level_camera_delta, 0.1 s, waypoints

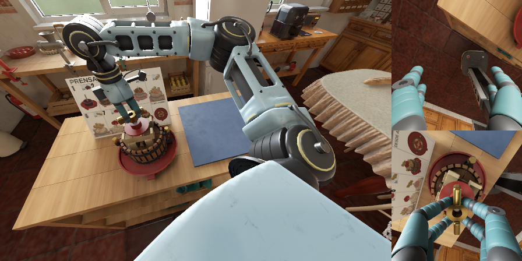R -220 317 314, 0 100 0, 65 0 -76, 11, tips 20 -13 129, 19 15 130, -19 14 130, -19 -13 130. L -412 239 -91, 0 100 0, 72 0 69, 112, tips 19 66 131, 19 -66 131, -19 -66 131, -19 66 131. Base. Head -44 52. Camera 583, 0 79 61, 100 0 0

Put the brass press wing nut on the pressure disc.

R500500500500500500525t499487501i500513501m500513501r500488501 L500500500500500500500 B500500500 E502500
